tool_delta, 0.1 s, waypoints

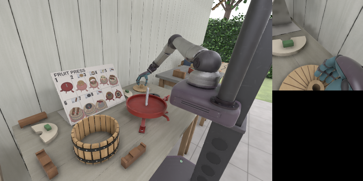R 80 424 1109, -6 91 -40, -99 0 13, 48, tips 15 15 124, 21 79 125, 4 79 125, -12 79 122, -28 81 109. Base. Camera 1233, 2 41 91, 100 -6 0

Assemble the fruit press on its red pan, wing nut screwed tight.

R497500509500500500499t500500500i500500500m500500500r500501500l500500500 B500500500
